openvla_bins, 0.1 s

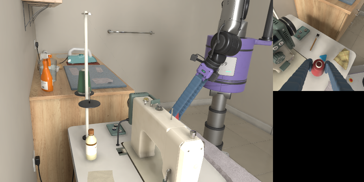R 177 125 1085, -40 74 54, 63 -21 75, 52. Camera 550, 5 -95 -31

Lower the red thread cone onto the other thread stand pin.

126 111 124 128 128 128 56
